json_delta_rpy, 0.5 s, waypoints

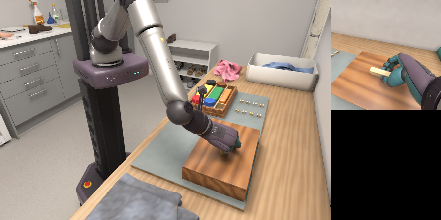R 644 122 889, -20 54 -82, 92 40 3, 12, tips 15 33 124, 23 60 126, 5 60 125, -10 40 60, -21 40 54. Base. Camera 963 -409 1359, -66 55 -51, 64 77 0

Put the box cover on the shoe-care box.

{"arm": {"position": {"x": 0.1, "y": -1.2, "z": 15.8}, "rotation": {"roll": -0.1, "pitch": 0.0, "yaw": 0.0}, "grip": 0.01, "thumb": {"thumb_x": 3.6, "thumb_y": 29.6, "thumb_z": -12.6}, "index": {"index_x": -2.5, "index_y": -16.9, "index_z": -6.9}, "middle": {"middle_x": -0.1, "middle_y": -13.9, "middle_z": -6.6}, "ring": {"ring_x": -0.9, "ring_y": 1.7, "ring_z": -3.4}, "little": {"little_x": -0.4, "little_y": 0.9, "little_z": -2.7}}, "base": {"forward": 0.0, "left": -0.1, "turn_left": 0.0}}
